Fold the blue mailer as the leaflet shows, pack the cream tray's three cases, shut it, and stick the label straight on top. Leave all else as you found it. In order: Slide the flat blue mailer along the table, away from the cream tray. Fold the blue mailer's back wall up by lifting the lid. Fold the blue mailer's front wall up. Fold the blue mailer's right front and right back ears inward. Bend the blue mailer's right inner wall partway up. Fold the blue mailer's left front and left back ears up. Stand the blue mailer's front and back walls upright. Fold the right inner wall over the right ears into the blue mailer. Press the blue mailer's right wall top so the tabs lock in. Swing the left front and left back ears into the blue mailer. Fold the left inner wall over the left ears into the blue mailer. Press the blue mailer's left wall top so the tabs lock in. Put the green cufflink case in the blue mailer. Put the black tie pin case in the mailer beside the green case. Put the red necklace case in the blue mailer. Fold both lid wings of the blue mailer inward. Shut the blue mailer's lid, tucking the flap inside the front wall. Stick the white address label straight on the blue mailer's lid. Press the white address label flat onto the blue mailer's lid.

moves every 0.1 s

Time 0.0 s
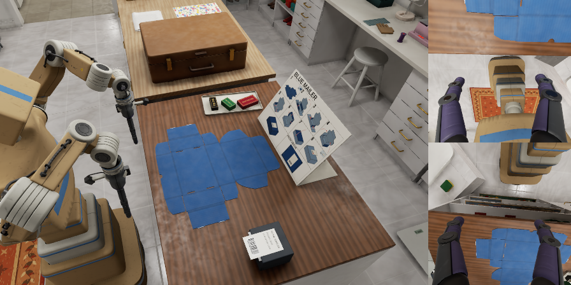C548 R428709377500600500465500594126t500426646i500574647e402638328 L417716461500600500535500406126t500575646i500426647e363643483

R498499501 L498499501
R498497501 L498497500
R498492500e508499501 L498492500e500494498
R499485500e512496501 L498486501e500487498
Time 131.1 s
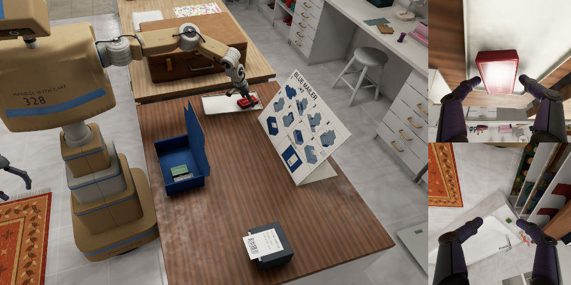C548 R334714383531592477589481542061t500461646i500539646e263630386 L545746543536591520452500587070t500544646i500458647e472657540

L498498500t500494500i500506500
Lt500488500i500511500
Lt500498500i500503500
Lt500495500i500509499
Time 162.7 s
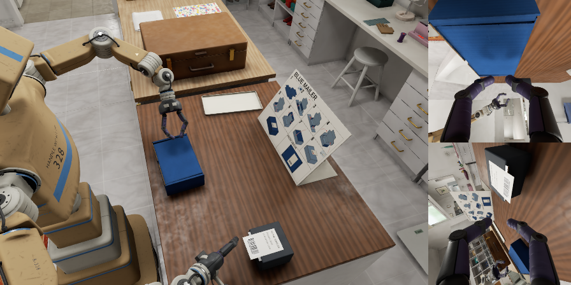C548 R514717340555544571448584489026t500478646i500521646e426658275 L463716452522572434594502534019t500518646i500483646e392647510

R511496486496506489500
R504497495
R500498499500501498500
hold
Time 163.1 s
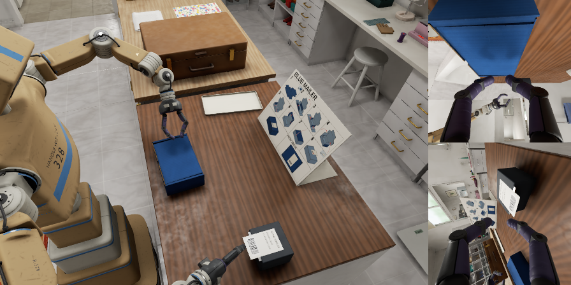C548 R520716333566539564459591487026t500478646i500521646e425659274 L463717452522572434594502534020t500519646i500482647e392647510

hold
hold
hold
R498498502
R499497504
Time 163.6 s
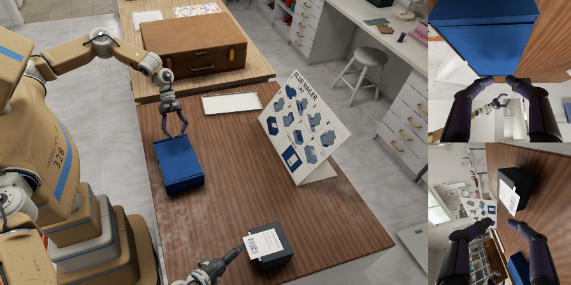C548 R519716334566538564460591488026t500478646i500521646e425659274 L463717452522572434594502534020t500519646i500482647e392647510

hold
hold
hold
R501515503503500490500
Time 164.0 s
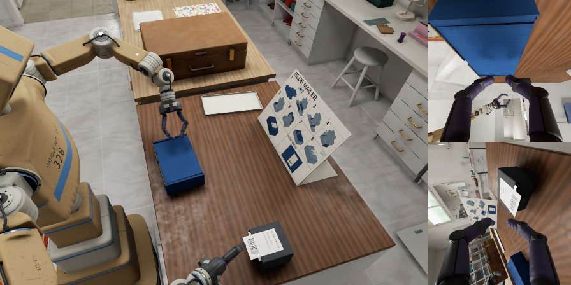C548 R520715334567537564461592488026t500478646i500521646e425659274 L463716452522572434594502534020t500519646i500482647e392647510

R503531506506500481500
R503536508507500478500
R504531509506500479500 L499499501
R504524511505500482500
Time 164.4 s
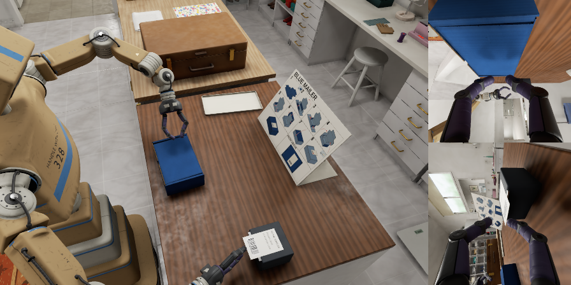C548 R523730338573511567489599496026t500478646i500521646e433678286 L464717452522572434594502534020t500519646i500482647e392647510

R505516512504500486500
R507509512503501491500
R507505510
R508500509501501498500
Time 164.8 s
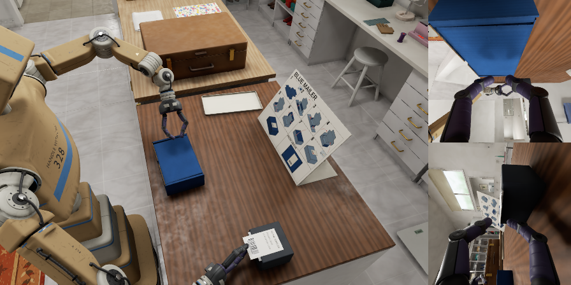C548 R527734342574501567500600500026t500478646i500521646e432697302 L464717452522572434594502534020t500519646i500482647e392647510

R508499509t500506500i500496501
R504499506500501500500
Rt500506500i500495500
Rt500506500i500494500
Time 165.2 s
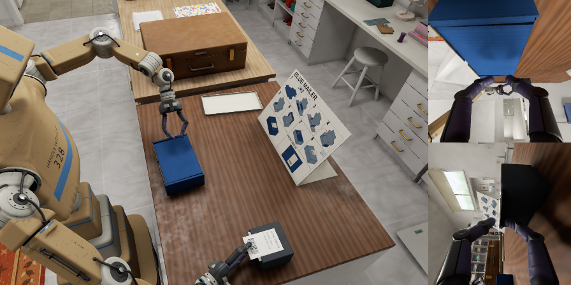C548 R529734344574500567500600500017t500484646i500518647e433701308 L464717452522572434594502534020t500519646i500482647e392647510

Rt500506500i500494500
Rt500506500i500494500
Rt500506500i500494500
Rt500506500i500494500
